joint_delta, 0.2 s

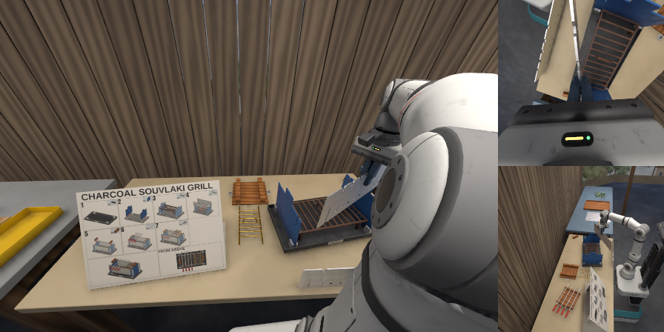R joints 37 -4 98 0 86 25, 364 -228 305, 0 0 -100, 88 47 0, 3. Torso joints 394. Base. Camera 13 142 597, 84 -8 -54, -9 -100 0

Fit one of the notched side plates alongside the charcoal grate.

R475503516501480653497 B500500500
